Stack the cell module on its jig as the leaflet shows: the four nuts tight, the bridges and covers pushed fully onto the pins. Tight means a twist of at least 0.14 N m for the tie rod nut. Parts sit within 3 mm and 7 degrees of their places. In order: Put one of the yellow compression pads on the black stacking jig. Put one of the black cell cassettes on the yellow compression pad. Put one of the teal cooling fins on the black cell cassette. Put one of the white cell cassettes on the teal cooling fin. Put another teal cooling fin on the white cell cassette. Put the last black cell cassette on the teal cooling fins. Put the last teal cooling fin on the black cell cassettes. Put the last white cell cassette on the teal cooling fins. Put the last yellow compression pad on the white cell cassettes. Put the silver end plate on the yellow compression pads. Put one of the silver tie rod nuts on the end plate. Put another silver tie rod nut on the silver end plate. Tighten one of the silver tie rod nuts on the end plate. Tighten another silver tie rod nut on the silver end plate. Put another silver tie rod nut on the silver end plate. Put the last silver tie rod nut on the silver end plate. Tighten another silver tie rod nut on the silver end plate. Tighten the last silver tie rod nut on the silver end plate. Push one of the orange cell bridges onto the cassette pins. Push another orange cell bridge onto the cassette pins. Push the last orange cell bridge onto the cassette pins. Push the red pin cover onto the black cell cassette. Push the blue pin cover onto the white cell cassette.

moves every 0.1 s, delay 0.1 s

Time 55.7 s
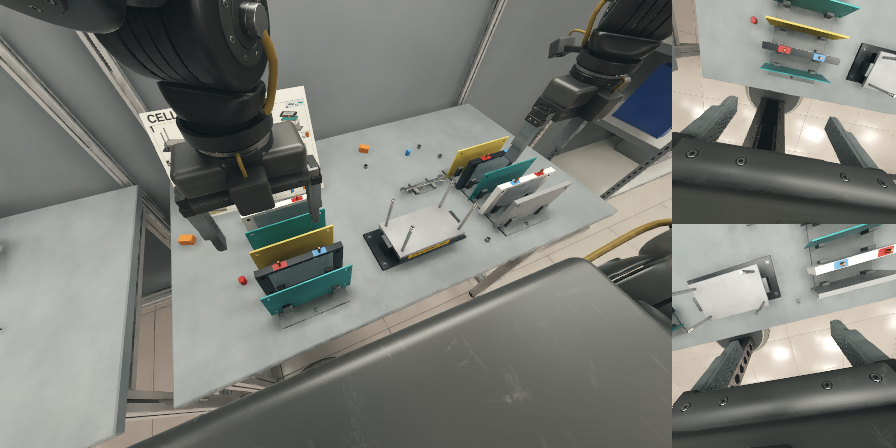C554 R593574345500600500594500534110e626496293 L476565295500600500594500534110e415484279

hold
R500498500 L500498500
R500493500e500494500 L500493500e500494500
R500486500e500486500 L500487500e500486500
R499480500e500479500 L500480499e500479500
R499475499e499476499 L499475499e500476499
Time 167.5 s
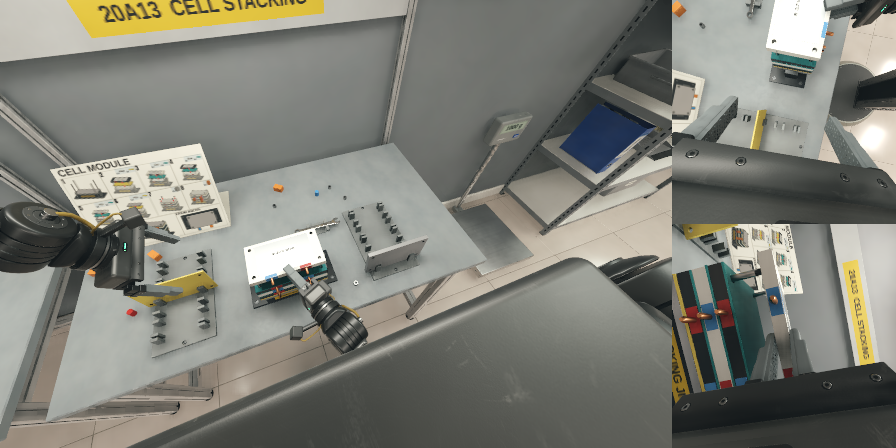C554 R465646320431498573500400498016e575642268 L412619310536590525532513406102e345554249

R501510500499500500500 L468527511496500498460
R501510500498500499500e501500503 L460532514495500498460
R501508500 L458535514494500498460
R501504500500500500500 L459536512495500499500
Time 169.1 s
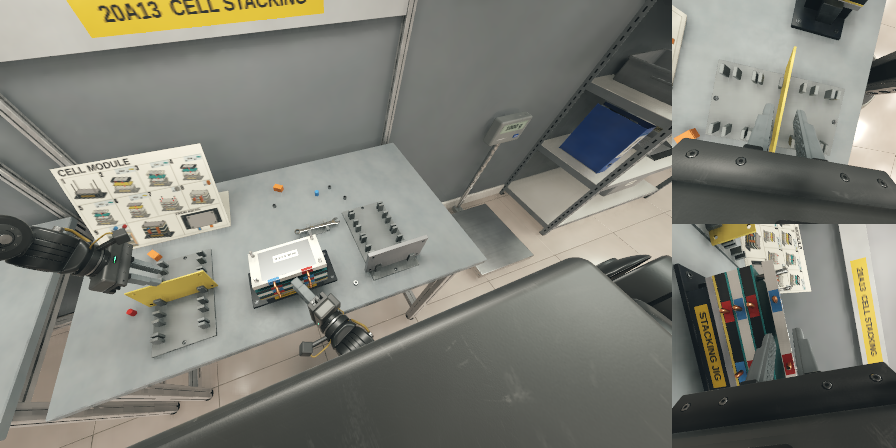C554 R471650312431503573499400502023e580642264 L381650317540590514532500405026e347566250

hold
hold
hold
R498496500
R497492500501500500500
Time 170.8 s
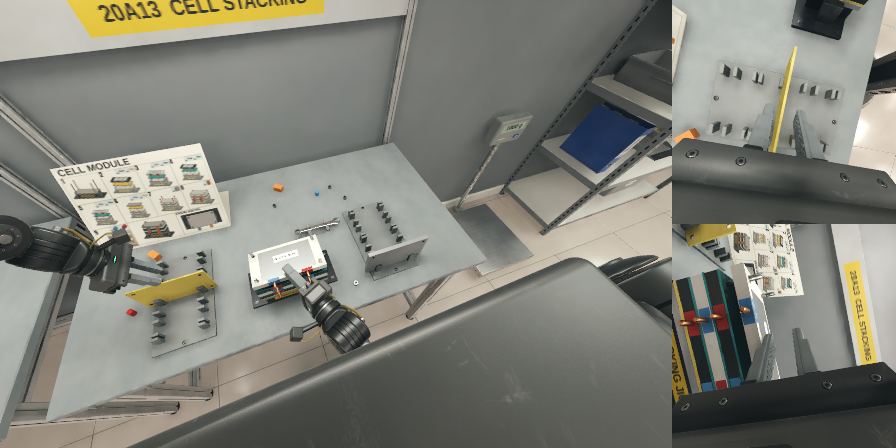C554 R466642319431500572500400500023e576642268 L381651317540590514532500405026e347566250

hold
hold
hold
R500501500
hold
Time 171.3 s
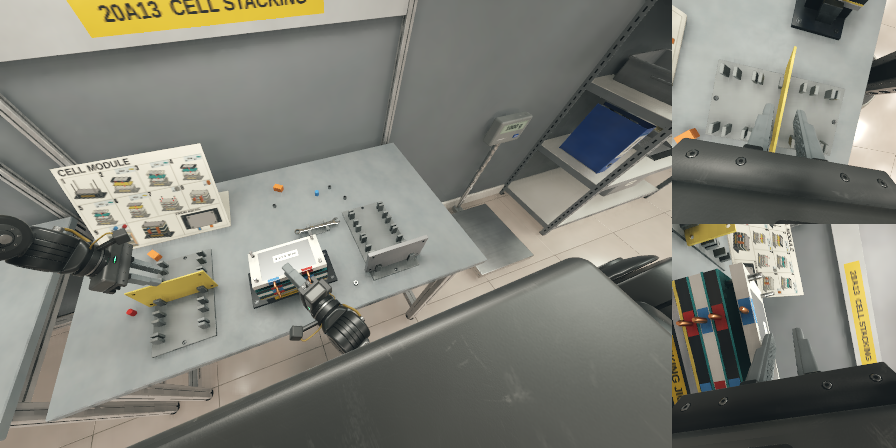C554 R466642319431500572500400500023e576642268 L381650317540590514532500405026e347566250

R500503500
R500504500
R500505500
R500506500
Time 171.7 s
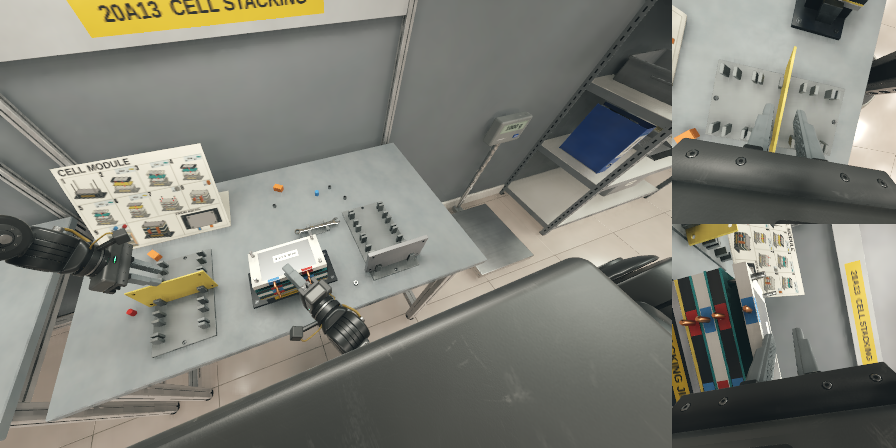C554 R466644319431500572500400500023e576642268 L381650317540590514532500405026e347566250

R501506500e500500503
R500508500e500500503
R500505501
R500503501
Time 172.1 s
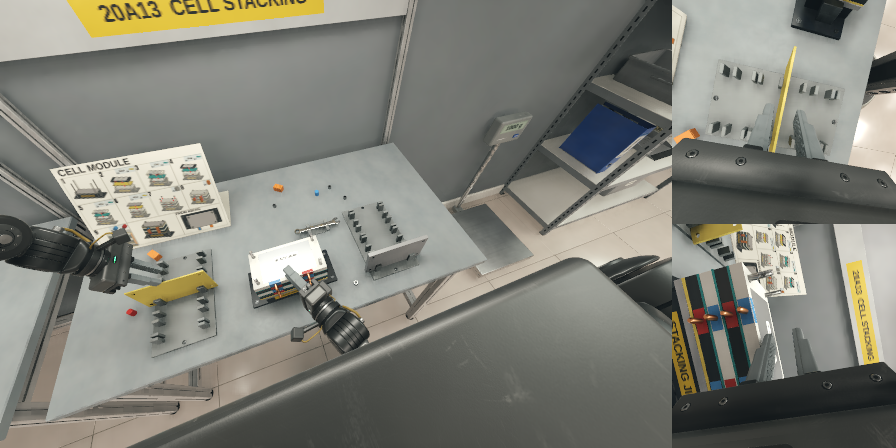C554 R466646319431500572500400500023e576642269 L381650317540590514532500405026e347566250

R501502500
hold
hold
hold
R500498499
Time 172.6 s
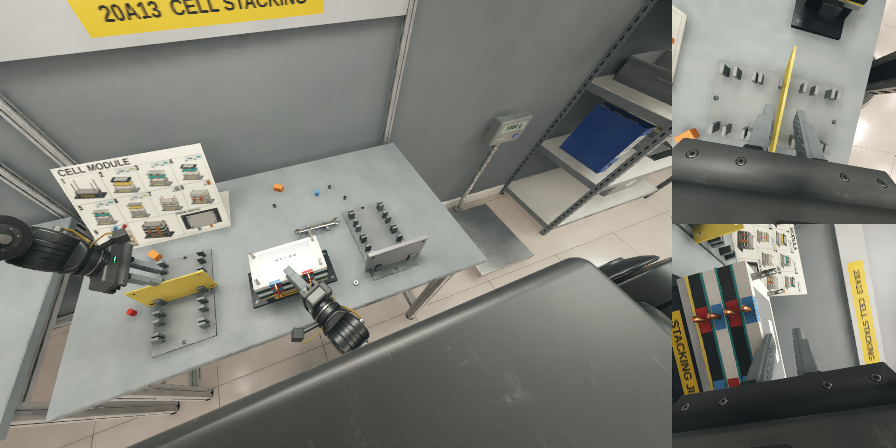C554 R466647319431500572500400500023e576642269 L381650317540590514532500405026e347566250

R501497497
R503496492
R505496486
R506496482
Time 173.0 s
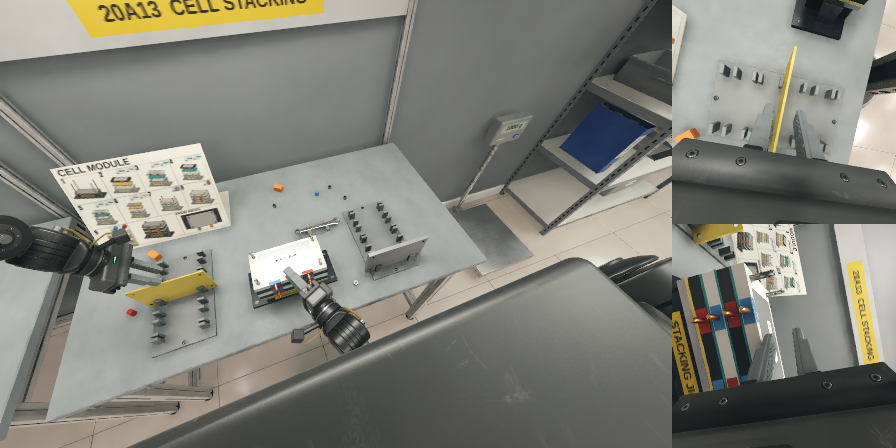C554 R466646317431500572500400500023e576642268 L381650317540590514532500405026e347566250

R507497481
R506499484
R504499489
hold
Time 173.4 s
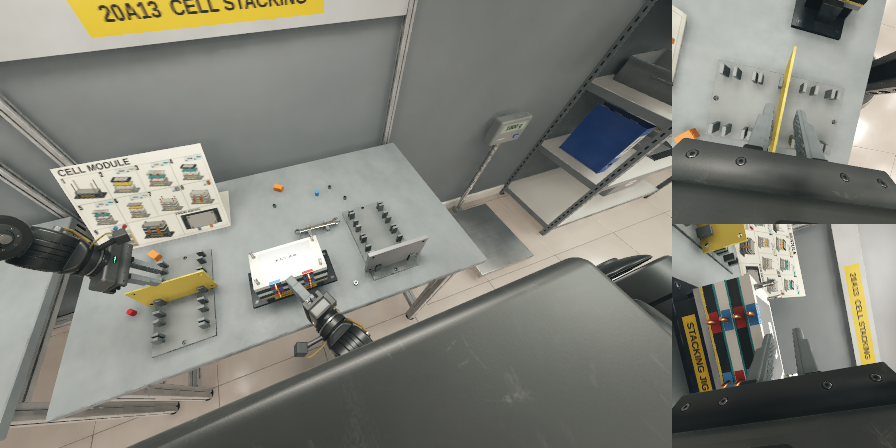C554 R468645311430501572500400500023e578642263 L381650317540590514532500405026e347566250

hold
R500500500
hold
hold
R507499502498499499500 L500503500
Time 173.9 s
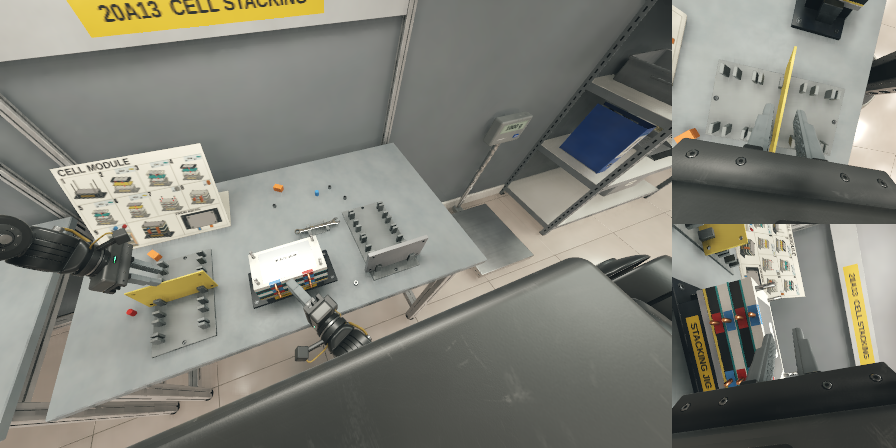C554 R469645309431500572500400500023e579642262 L381650317540590514532500405026e347566250

R515497504495498498500 L500508500
R528494510490497496500 L501516500
R536492515486496495500e541483525 L501521500499500501488
R537490521483495493500e543478537 L501523500
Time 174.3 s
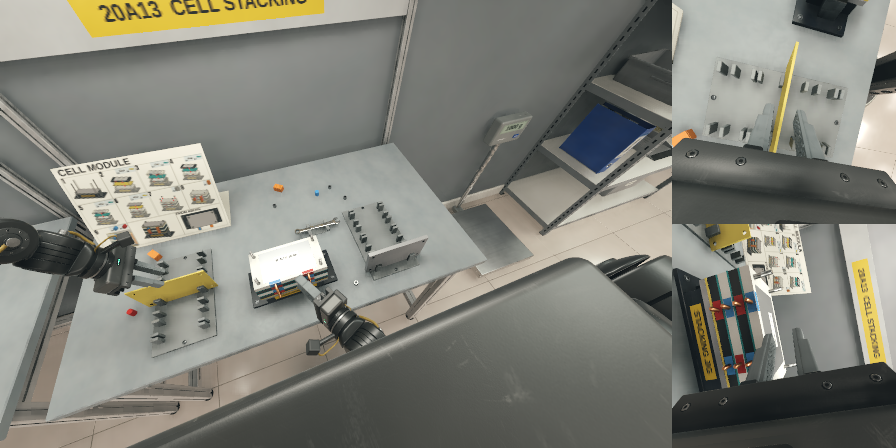C554 R476643312429510570496401509023e585640265 L381655317540590514532500405026e348568250

R532490525482495492500e538475546 L501520501
R527489528482495491500e533470556 L500514500
R523488529483495491500 L499509500500500500486
R520488528484495491500
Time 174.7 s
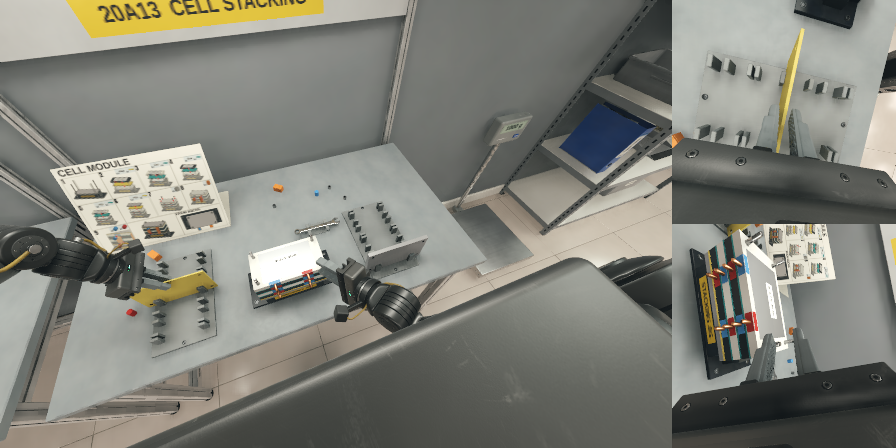C554 R488639321426533559484407532023e600631281 L381662317540591513532499405007e349572252

R519490526485495492500 L500502500
R519491524485495492500
R518492523485496493500e520418565
R518492522486497492500e513426550 L500502500500500500500
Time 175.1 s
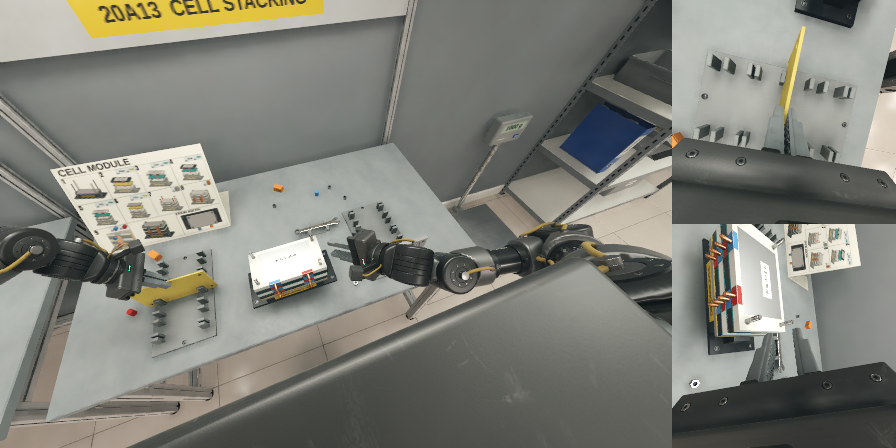C554 R496635331427551547473417548023e611607310 L381662317540591513532500405003e349572252

R514497514490498494500e506452528
R507500506e502477513
R501502500e500494504
Re499498502
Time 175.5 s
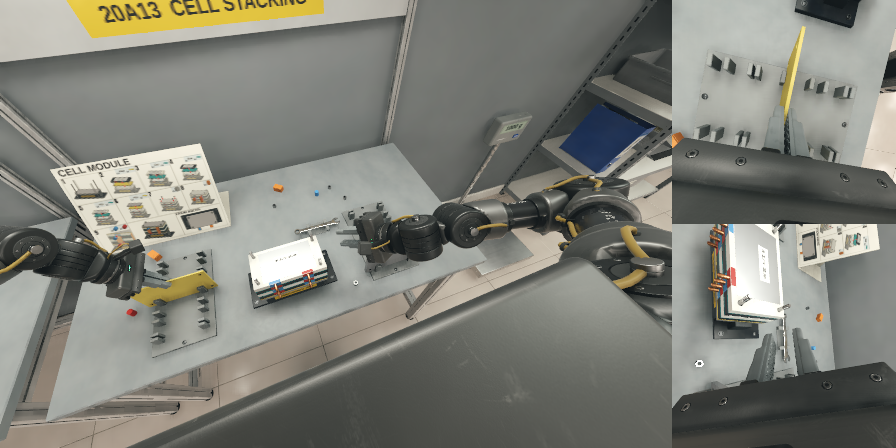C554 R501633336430559540468424557023e615587322 L381662317540591513532500405003e350572252

R499500500499499500500
hold
hold
hold
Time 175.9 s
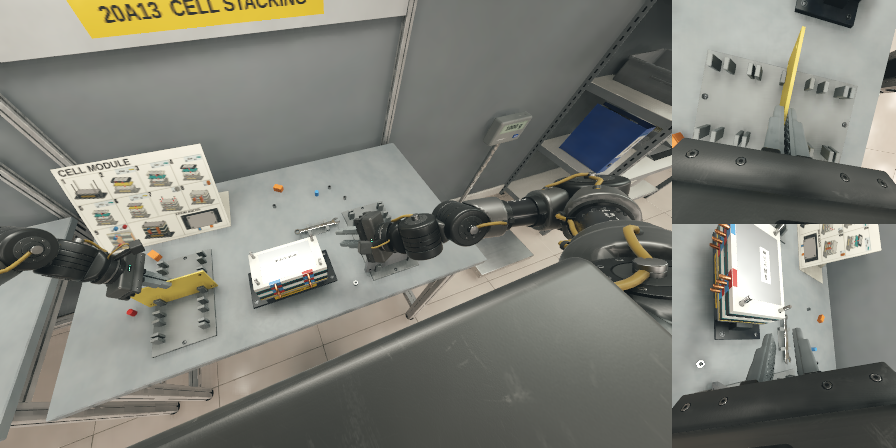C554 R500633336430560538467425557023e615587323 L381662317540591513532500405003e350572252

R505495506493500497540 L501497500
R512490513486500493540 L501490500
R516486515482503491540 L500478500
R516486511481505490540 L501468500
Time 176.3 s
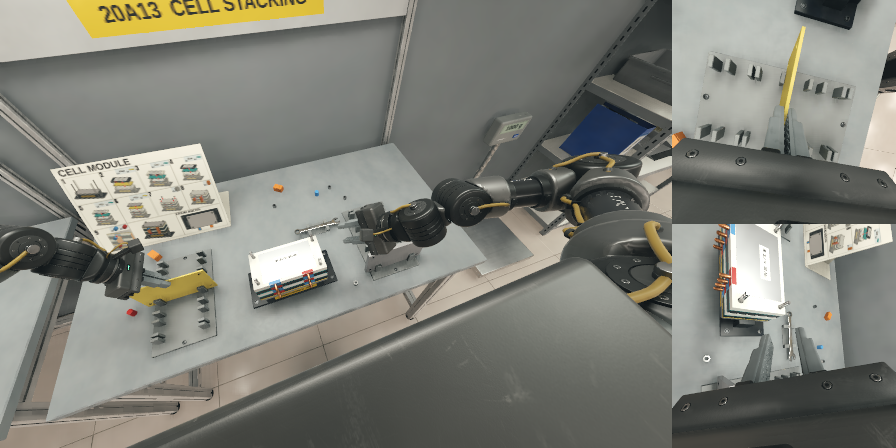C554 R503631339433567531464433565037e614579327 L381660317540591513532500405003e349571252

R515485507482506490540 L505460501501500500500
R515484506482506490540 L512455504502500500500
R514485505481507490537 L519453507504500501500
R513485506481507490500 L525455508506501501500
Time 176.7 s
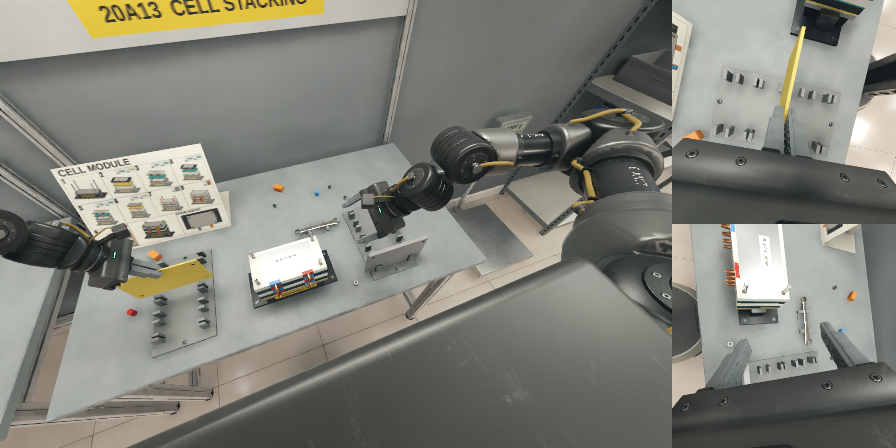C554 R509625342443580518463455581094e610563335 L384644318539591515532502405003e347565250

R512485506482506491500 L528463508510502502500
R511486505484505492500 L528472506513503503500e495491489
R509489502487504493500 L528482502516504504500
R506492501491503495500 L527487501519505504500
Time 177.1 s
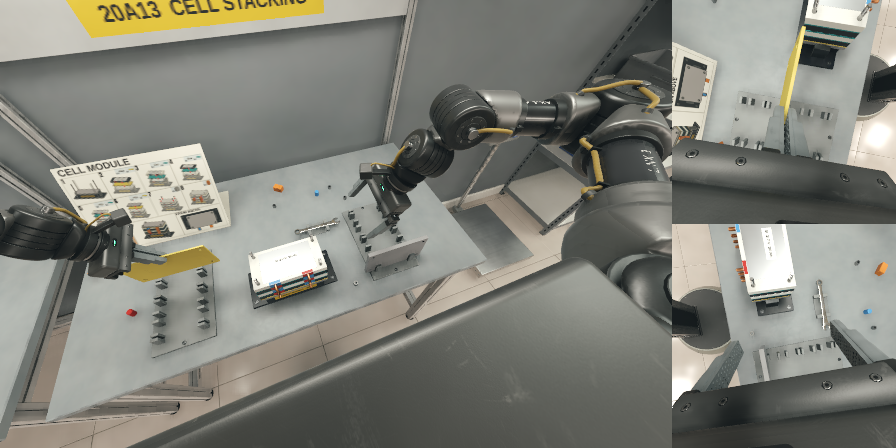C554 R513619344453588503467480592110e607554338 L395631321536589527530517406003e345560247

R503495500 L527491500520506504500
L527490500520506504500
L528490500519505504500
L528490500520505504500
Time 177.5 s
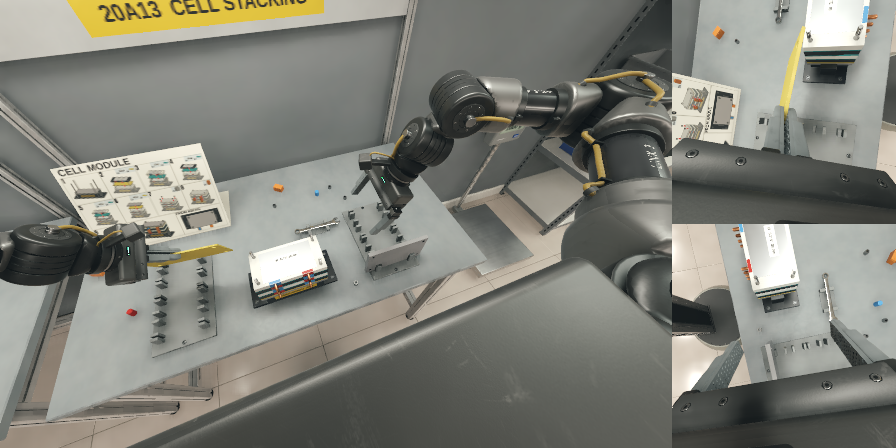C554 R515617344456590498468486594110e606552339 L406627321534581547521542412003e344562241

L528489500520505504500
L528489500520505504500
L530492500520504504500
L533496500520503505500
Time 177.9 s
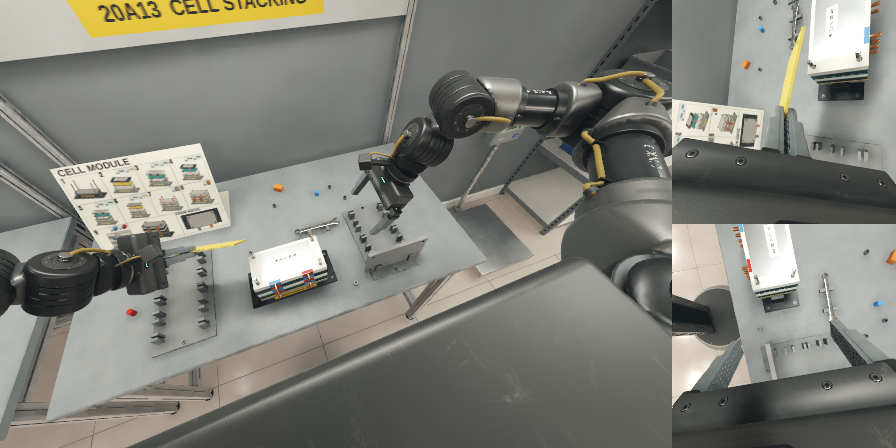C554 R514617344456590498468486594110e605552339 L417623321534568565512565425003e343568237

L537501501520500505500
L541506501520498504500
L540510500518497503500e535582484
L537510500517496503500e550593474
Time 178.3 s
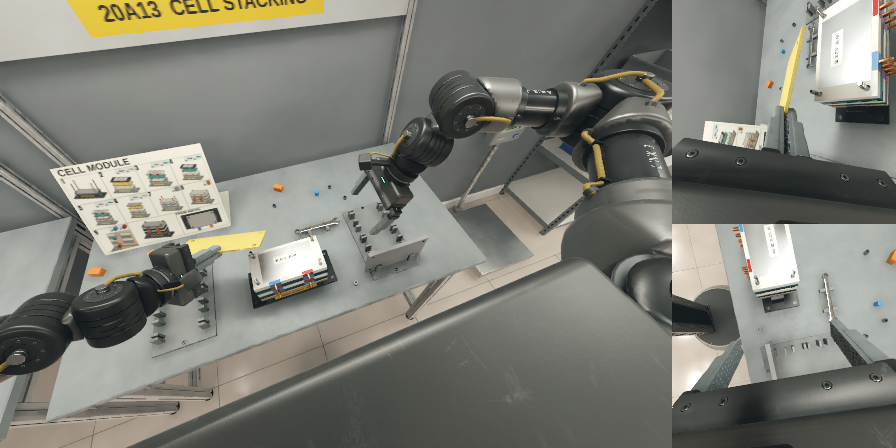C554 R514618344456590498468486594110e605552339 L432624321530551581508583445003e348585235

L535510500517495503500e568598467
L535512500517494503500e583595461
L536513500518494504500
L540514500519493504500
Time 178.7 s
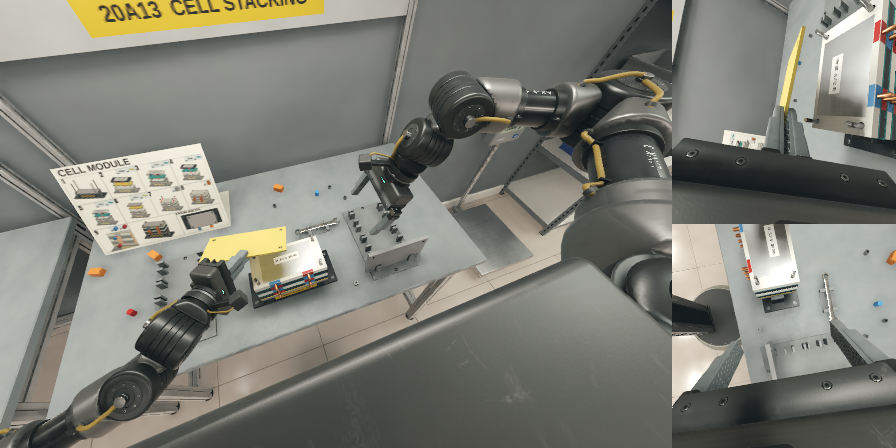C554 R514618344456590498468486594110e606552339 L446628321524533591507593465003e371620225

L542516500520493505500
L541519499520493505500
L537523499518493505500
L528522498513495504500
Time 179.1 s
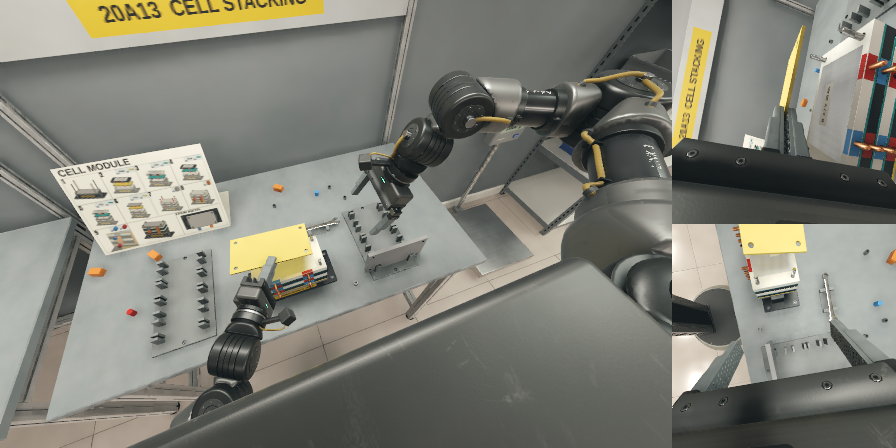C554 R514618344456590498468486594110e605552339 L461635321514510599503599490003e402639213

L518519499508497502500
L508513499504499501500
R499500500 L502508500
L500503500500500500500
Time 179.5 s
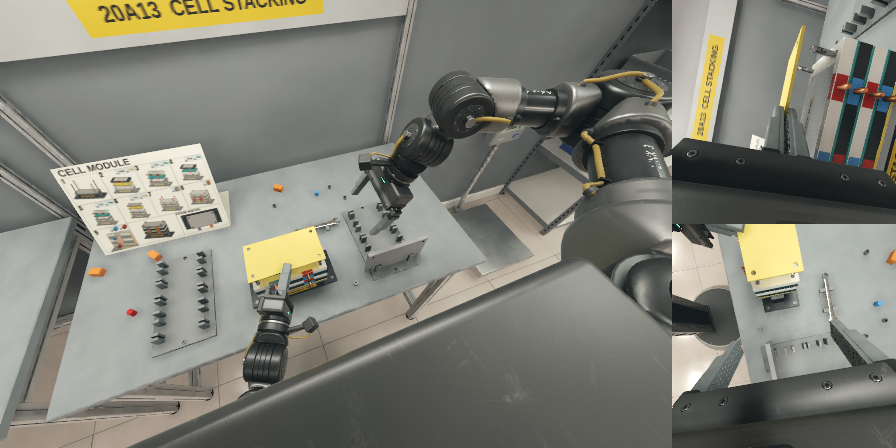C554 R514618344456590498468486594110e605552339 L467642320510500600500600500003e414643210

hold
hold
hold
L500500500
L500501500
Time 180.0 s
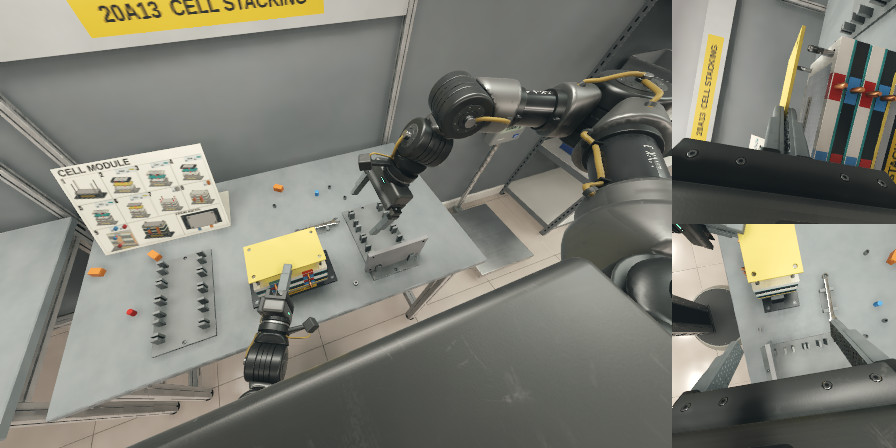C554 R514618344456590498468486594110e605552339 L467642320510500600500600500003e414643210

L500503500
L500504500
L500505500
L500505500
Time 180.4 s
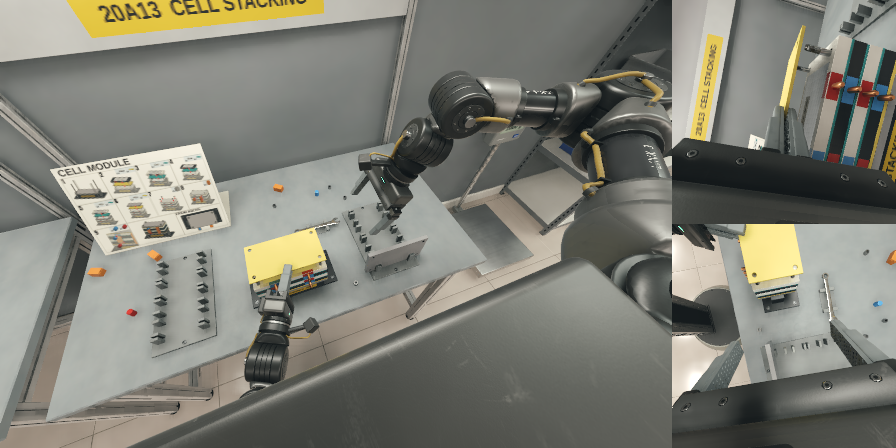C554 R514618344456590498468486594110e605552339 L467643320510500600500600500003e414643210

L500505499
L500505499
L500504500e499500503
L500503500
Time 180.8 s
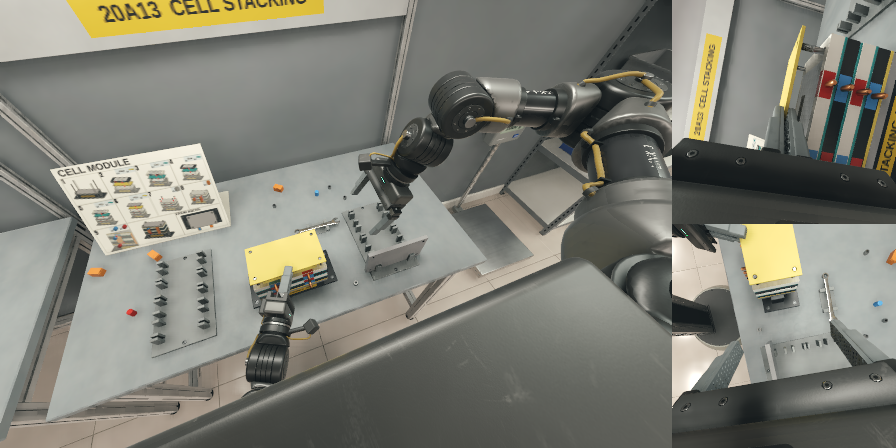C554 R514618344456590498468486594110e605552339 L467645320510500600500600500003e414643210

L499502500
hold
L500500500
hold
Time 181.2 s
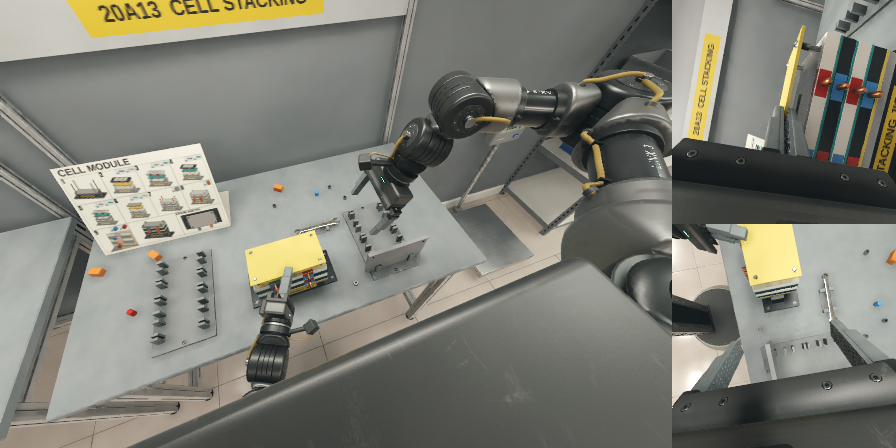C554 R514618344456590498468486594110e605552339 L467646320510500600500600500003e414643210

hold
R505504499499500500460 L500501500
R511510499498500499460 L500502500499500500500
R522520498497500499460 L500503500497500499500
R530528498496500498460 L500504499496500499500
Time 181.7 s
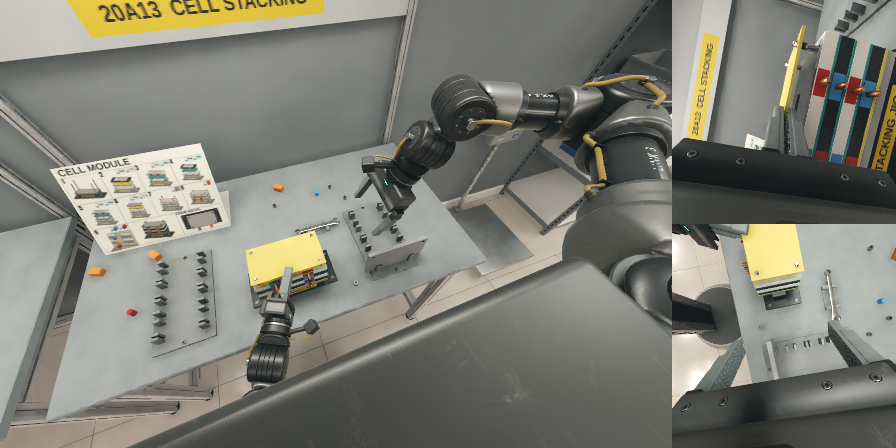C554 R517620344457590497468488594097e607553338 L467647320510501600500600499003e414643211

R538534497494500498460 L500504499497500499500
R540536497494500498460 L501503500497500499514
R539537497494500498473 L500501500498500499507
R536537498495500498500
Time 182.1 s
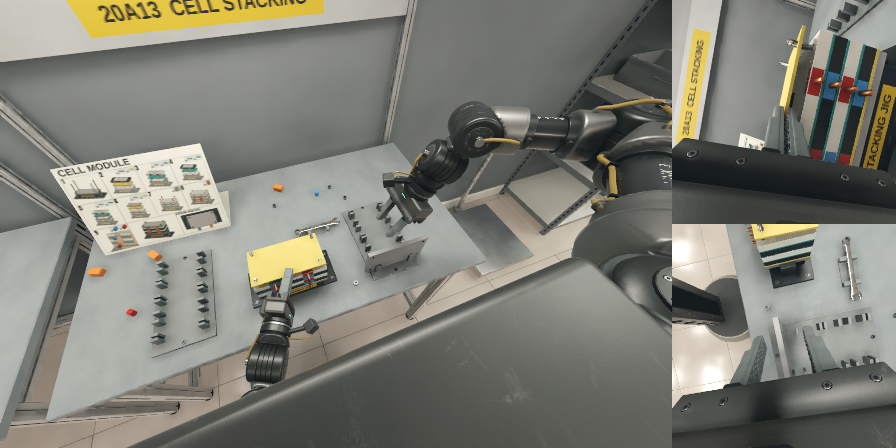C554 R531634342459591490467496594039e616558332 L467649320510506599502600494003e414643210

R530536502 L501500498
R524533504 L503500496
R516526504 L506500491
R510517503 L508499487
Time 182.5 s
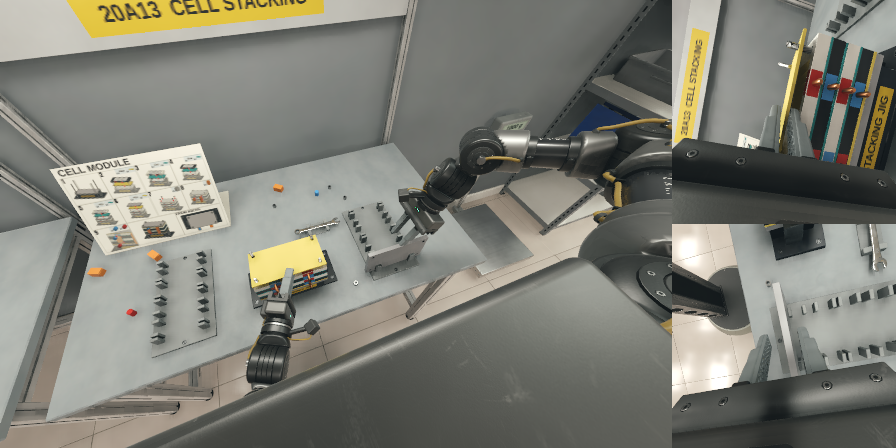C554 R543647343460591487467500594034e621563326 L468649319510506599502600493010e414643210

R505508501 L510498484
R501502500500500500500 L510498483
L509499484
L506499489
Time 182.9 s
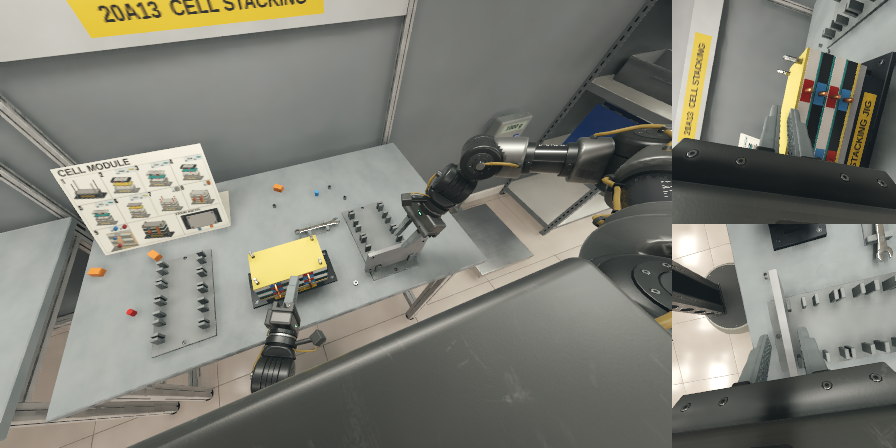C554 R544650344460591487467499594034e622564325 L471648313510506599502600493010e417643205

L503500494
hold
hold
L499500500
hold
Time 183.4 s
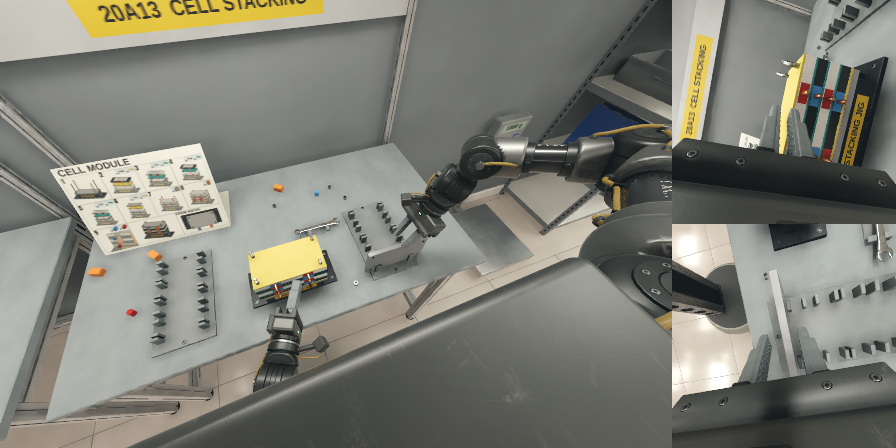C554 R544650344460591487467500594034e622564325 L473648311510506599502600494010e418643203

hold
R500503500 L493498497499500500500
R500508500 L485497494497502499500
R500516500e496504503 L471494488494504498500
R500521499500500500488 L460492486491505497500e446484492
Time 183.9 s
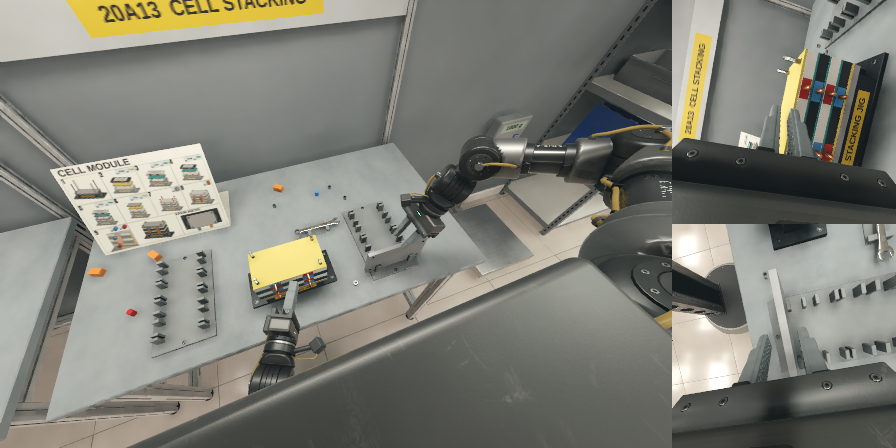C554 R544652344460591487467499594034e621565325 L470647310511508599502600492010e415642202

R500522500 L455489489487505496500e439479498
R500520500 L457487497484506496500
R500515501 L461486504482506495500
R500509500500501500478 L464486508481506496500
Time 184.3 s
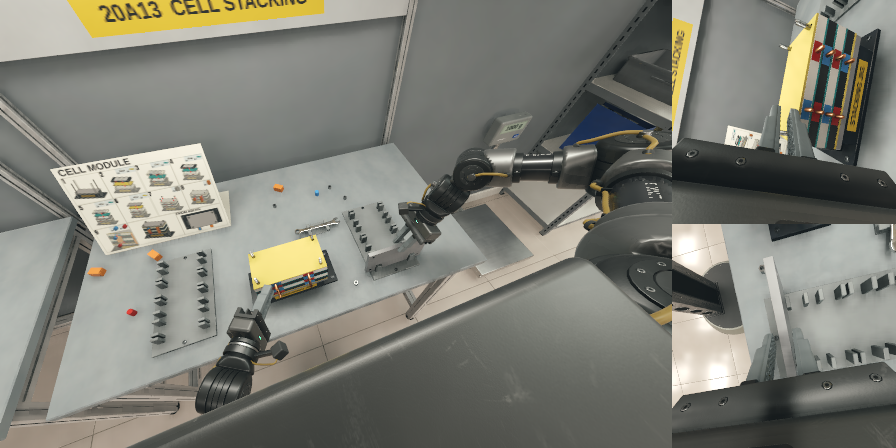C554 R545660344460591486467500594022e620568326 L454643306518523596506597475010e393635202

L466486509482505496500
L466486508482505496500
R501501500 L468487507483504496500
L468488507483504497500e443421541
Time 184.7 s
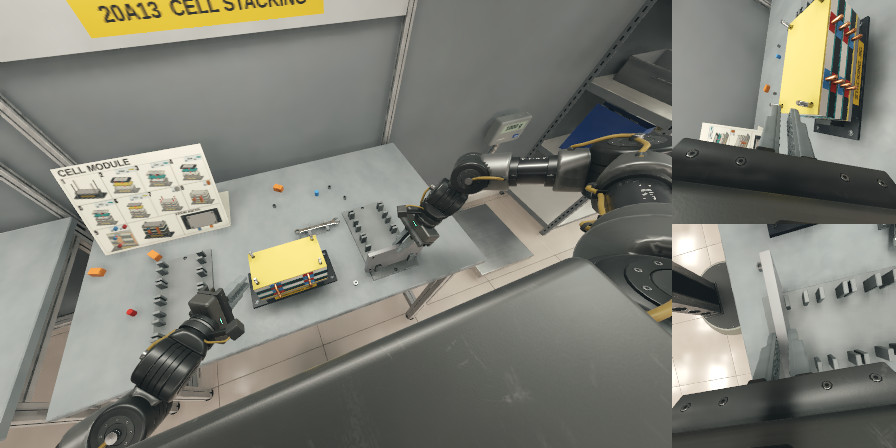C554 R544662344460591487468499595012e619569326 L441638309527544586509587452010e366617215

L472490505485504498500e460433532
L482495502489502499500e478458519
hold
L501501500
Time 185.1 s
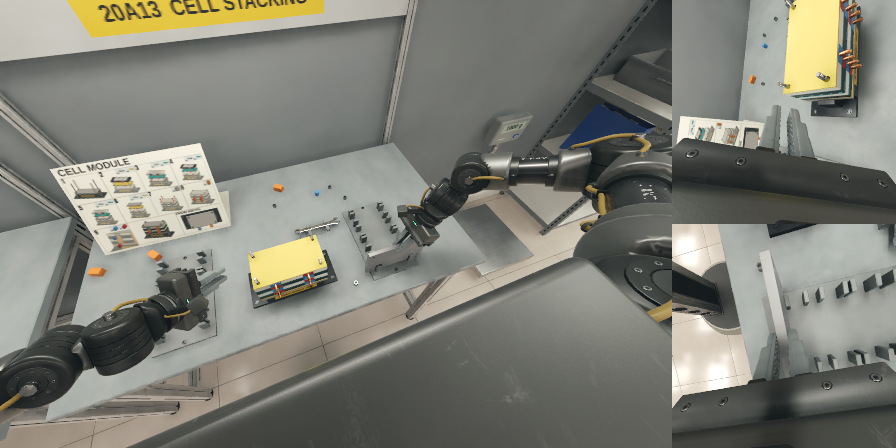C554 R544662344460591487468500595012e620569326 L430633312531558575509577437010e350592227

hold
L501500501500501499540
R500498500 L495497501495501498540
R500492500 L485491502488501497540
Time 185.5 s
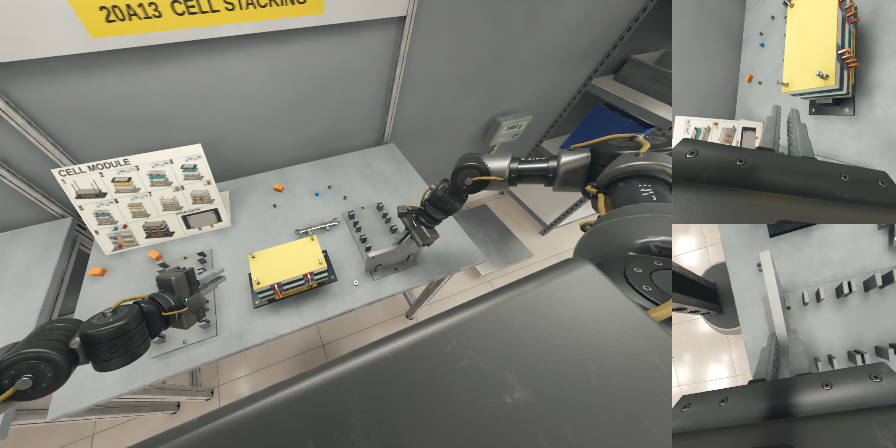C554 R544662344460591487468500595012e620569326 L430634312532559574509576436010e350592228

R500481500 L479486502482498496540
R499469500 L479485499479496495540
R495459498 L483485496479494495540
R490452496501500501500 L485485494479494496540
